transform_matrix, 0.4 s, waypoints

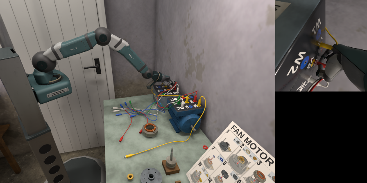R 737 -378 121, 31 -80 -52, 93 38 -3, 3, tips 14 33 107, 19 56 109, 7 45 63. Base. Camera -113 -967 657, 56 67 -49, 75 -66 -3
matrix: -0.223 0.926 0.305 0.737 0.471 0.377 -0.798 -0.378 -0.854 -0.034 -0.520 0.121; gripper: 0.003; thumb: 0.014 0.033 0.107; index: 0.019 0.056 0.109; middle: 0.007 0.045 0.063
base: 0.000 0.000 0.000

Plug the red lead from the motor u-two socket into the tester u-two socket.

matrix: -0.238 0.924 0.299 0.738 0.486 0.379 -0.787 -0.371 -0.841 -0.042 -0.540 0.113; gripper: 0.013; thumb: 0.017 0.027 0.107; index: 0.018 0.065 0.109; middle: 0.007 0.043 0.071
